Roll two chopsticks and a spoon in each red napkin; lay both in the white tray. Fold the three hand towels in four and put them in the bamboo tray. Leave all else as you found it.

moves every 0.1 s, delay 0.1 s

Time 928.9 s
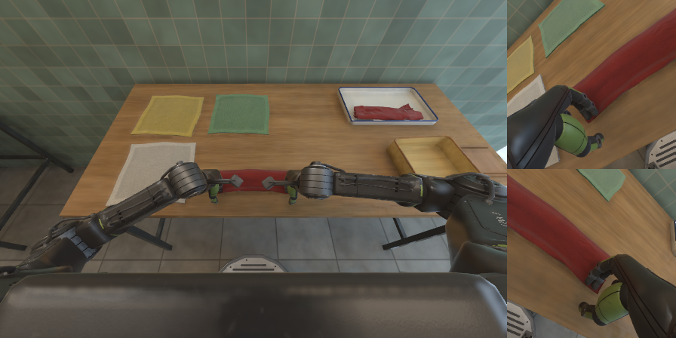C557 R535642313499598479501521598030t515524625i523569625m506570626r490540566l479539560e610585285 L473640315501598479499479402030t515476624i523430626m507430625r490460566l479460559e404607269 E500557

R500499492499500500500e501497501 L500499492498500500500
R500499492498500500500 L500499492498500500500
R500499493 L500499493
R500499493499500500500 L500499493499500500500
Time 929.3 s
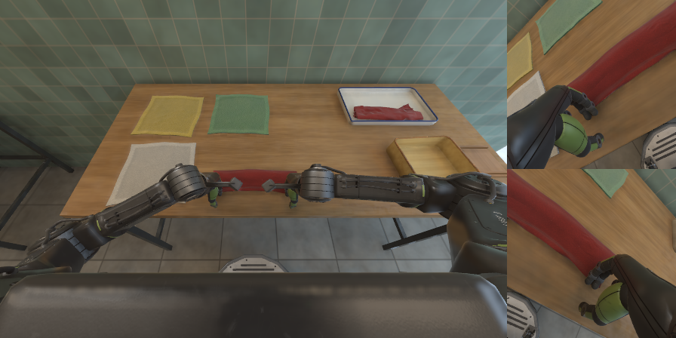C557 R535642309499597476501524597030t515524625i523569625m506570626r490540566l479539560e610585285 L473640312501597477499477403030t515476624i523430626m507430625r490460566l479460559e403607268 E500557

R500499493499500500500 L500499493498500500500
R500499493499500500500 L500499494
R500499494499499500500 L500499494
R500499495 L500499494499500500500
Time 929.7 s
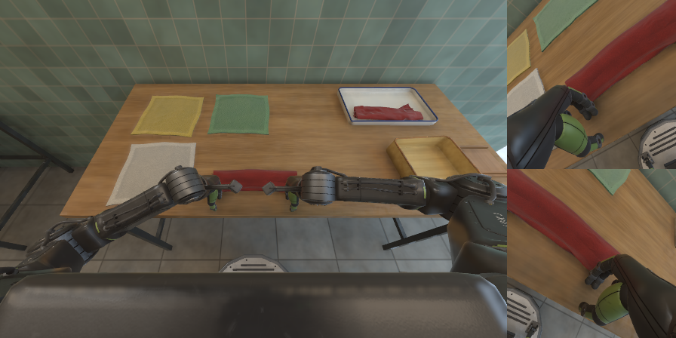C557 R535641307499597475501525597030t515524625i523569625m506570626r490540566l479539560e611585285 L473640309501597475499475403030t515476624i523430626m507430625r490460566l479460559e403607267 E500557

R500499496499500500500
hold
hold
hold
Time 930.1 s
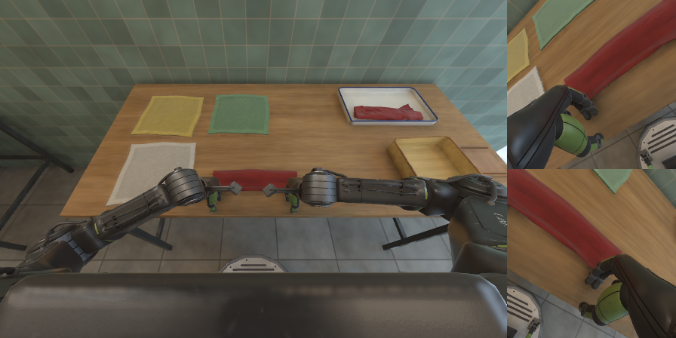C557 R535641305499597474501526597030t515524625i523569625m506570626r490540566l479539560e611585284 L473640308501597474499474403030t515476624i523430626m507430625r490460566l479460559e403607267 E500557

R498493501501500500500t500488500i500511500m500512500 L501492500501500499500t500512500i500488500m500488500
R497486502502500501500t500479500i500521500m500521500 L502486502502500498500t500521500i500479500m500479500
R497484503503501502500 L502484503503499498500
R498485505504501502500 L502485504504499498500
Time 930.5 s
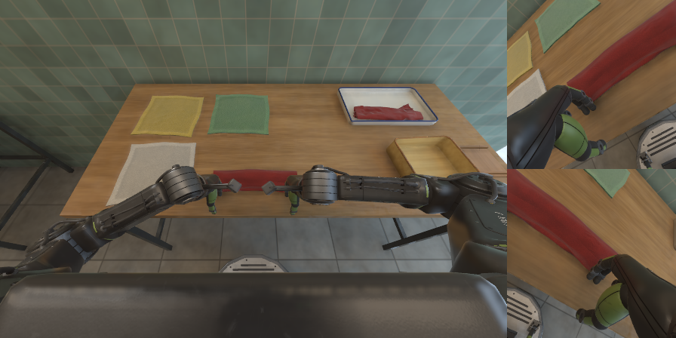C557 R534638306498597476501524597061t515509625i524585626m506585626r490540566l479539560e610584285 L474636309503597476499476403061t515490625i523415626m507415625r490460566l479460559e403607268 E500557

R497488506504500502500 L503488506504500498500
R495491507504500502500 L504491508504500498500
R493493510505501502500 L505493510505500498500
R493494513506501503500 L505494512506500498500
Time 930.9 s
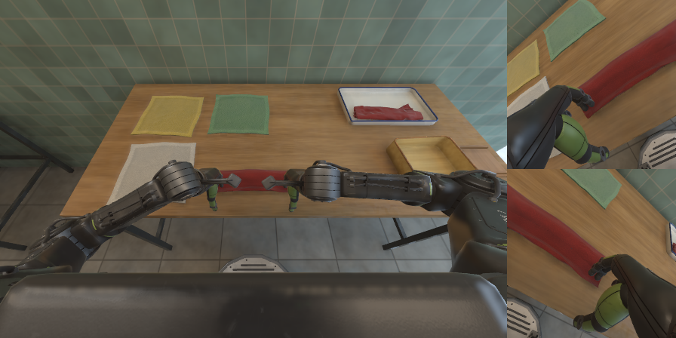C557 R532633310495598482501518598072t515503624i523590625m506590626r490540566l479539560e610583286 L476632312506598482499482402072t515497624i523410626m507410625r490460566l479460559e404606269 E500557

R492494515507500503500 L506495514507500498500
R492495516507500503500 L507495516507499498500
R492496517507500503500 L507496517507499498500
R492497517507500503500e496500504 L507497518507500498500
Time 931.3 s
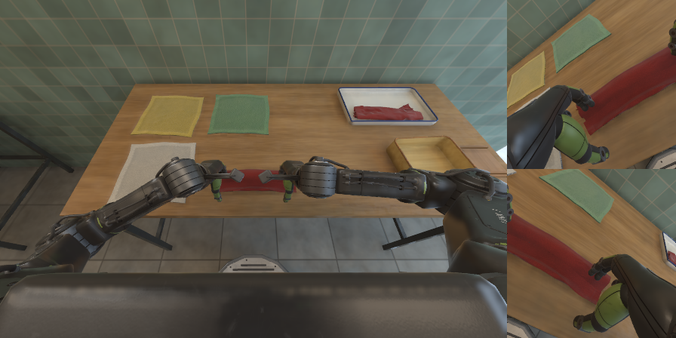C557 R529632318491599492501508600072t515503624i523590625m506590626r490540566l479539560e609584287 L479630320510599492499492400072t515497624i523410626m507410625r490460566l479460559e406607271 E500557

R492498517507500502500e495500505 L506498517507500498500
R493498517507500502500e495501504 L505499516506500498500
R494499516506500502500 L505500516506500498500
R495500515505500502500 L505500516506500498500
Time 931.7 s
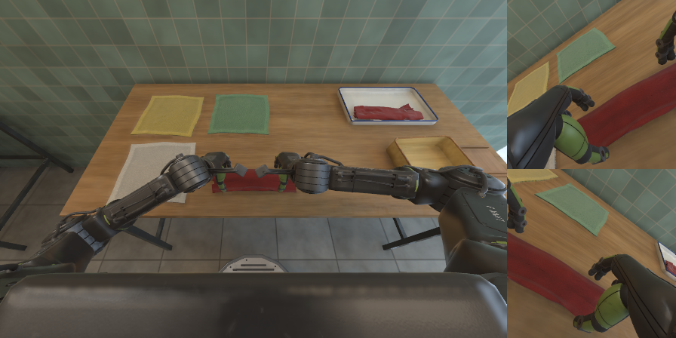C557 R525631327487599503501497600072t515503624i523590625m506590626r490540566l479539560e607584289 L482629329513599502499503400072t515497624i523410626m507410625r490460566l479460559e408607273 E500557

R495501515505501502500 L504501515505500499500e501498503
R495502515505500501500 L503502514505500499500
R496503514505500501500 L503503514505500499500
R497503513504500501500 L503504513504500499500
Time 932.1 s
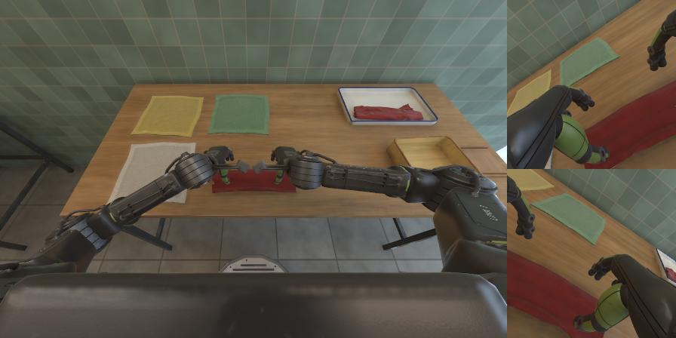C557 R523632333486599509501491600072t515503624i523590625m506590626r490540566l479539560e605585290 L483631335514599509499509400072t515497624i523410626m507410625r490460566l479460559e408607273 E500557

R497503512504500501500 L503503512504500499500
R497503511 L502503510503500499500
R499502506502500500500 L501502505
L501500501501500500500
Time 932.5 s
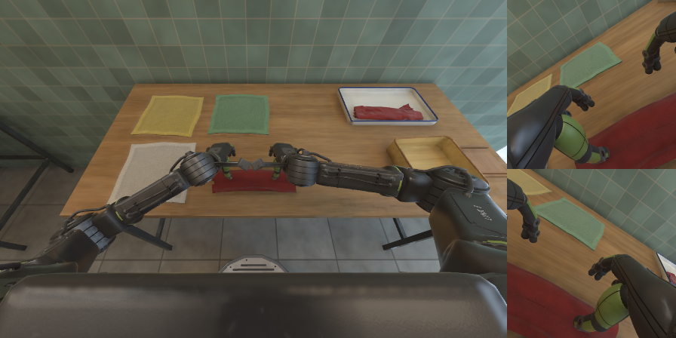C557 R522634339485598513501487599072t515503624i523590625m506590626r490540566l479539560e603587290 L484633341516598513499513401072t515497624i523410626m507410625r490460566l479460559e410608274 E500557

hold
hold
hold
R500501499 L499501499
R500503499 L499504499
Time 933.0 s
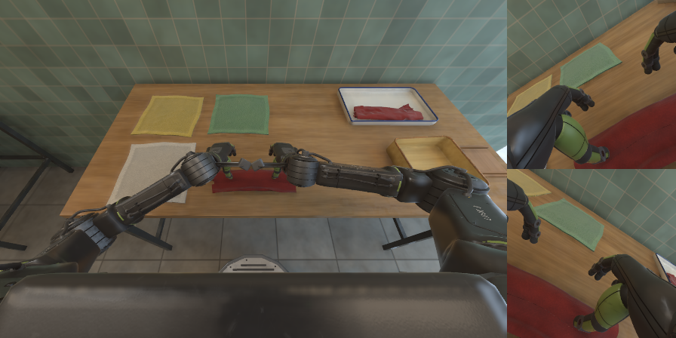C557 R522634339485598514501486599072t515503624i523590625m506590626r490540566l479539560e603587290 L485633341516598514499514401072t515497624i523410626m507410625r490460566l479460559e410608274 E500557

R500504499 L500505499
R500504499 L500505499500500499500
R500504499500500501500 L500504499
R500503499 L500504499
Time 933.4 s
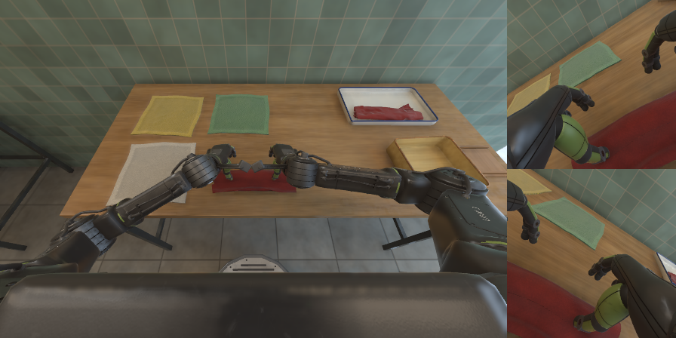C557 R522636339485598514501486599072t515503624i523590625m506590626r490540566l479539560e603588289 L485635341516598514499514401072t515497624i523410626m507410625r490460566l479460559e410609273 E500557

R500503499 L500504499
R500504498501500500500 L500504498501500500500
R500505497502500500500 L500505497502500500500
R500504496503500500500 L500504496503500500500
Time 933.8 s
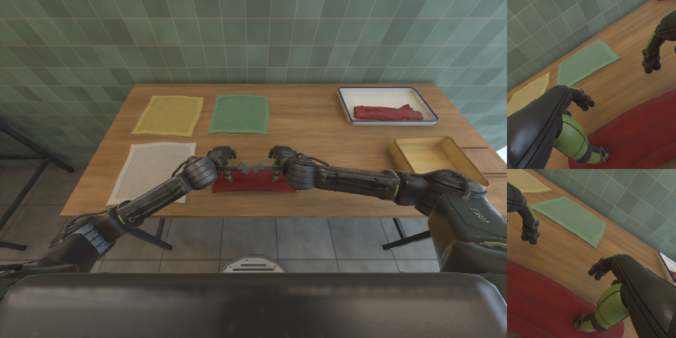C557 R522638339484598515501485599072t515503624i523590625m506590626r490540566l479539560e603589288 L485637341516598515499515401072t515497624i523410626m507410625r490460566l479460559e410610271 E500557

R500503495503500500500 L500503495504500500500
R500502494504500500500 L500502494504500500500
R500501494504500500500 L500501493504500500500
R500500494504500500500e501501499 L500500493503500500500
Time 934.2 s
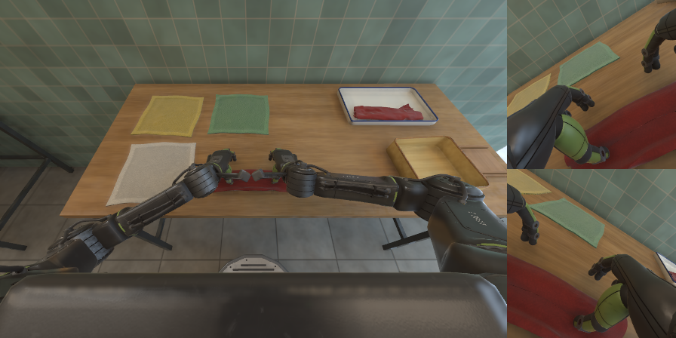C557 R522640337484597519501481598072t515503624i523590625m506590626r490540566l479539560e604591287 L485639339516597519499520402072t515497624i523410626m507410625r490460566l479460559e409611268 E500557

R500500493504500500500 L500500493503500500500
R500499493504500500500 L500499493504500500500
R500499493503500500500 L500499493503500500500e496499496
R500499493503500500500 L500499493503500500500
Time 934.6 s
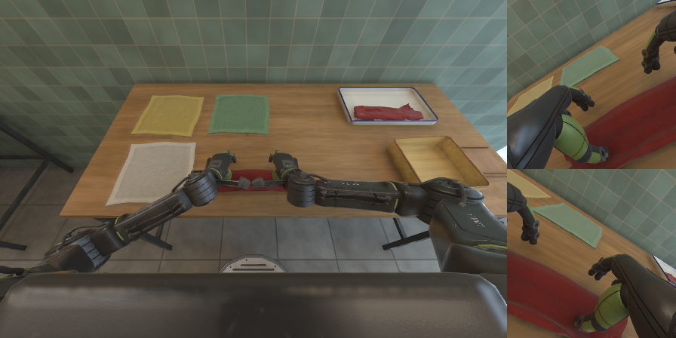C557 R522640335484595525501474597072t515503624i523590625m506590626r490540566l479539560e604592285 L485639336517595525499525403072t515496624i523410626m507410625r490460566l479460559e408611265 E500557

R500499493503500500500 L500499493503500500500
R500499493503500500500 L500499493503500500500
R500498493503500500500 L500499493503500500500t500502500
R500498493502500500500 L500499493503500500500
